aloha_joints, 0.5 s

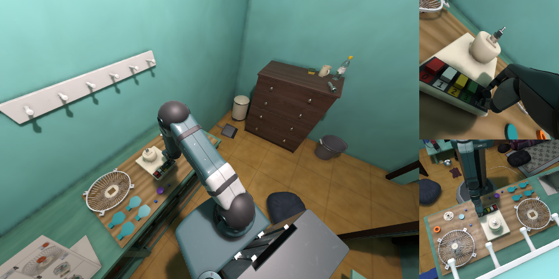R joints -8 53 113 -24 -3, 581 88 837, 2 -3 -100, 98 18 1, 11, tips 14 29 124, 15 64 125, 7 45 63. Torso joints 719. Base. Camera 0 131 1667, 54 -35 -76, -54 -84 0
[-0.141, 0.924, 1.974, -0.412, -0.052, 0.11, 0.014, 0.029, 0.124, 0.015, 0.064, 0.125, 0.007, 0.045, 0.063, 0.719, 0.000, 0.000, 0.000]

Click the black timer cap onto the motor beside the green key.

[-0.141, 0.905, 1.987, -0.397, -0.052, 0.00, 0.020, 0.069, 0.105, 0.023, 0.026, 0.105, 0.007, 0.045, 0.063, 0.718, 0.000, 0.000, 0.000]
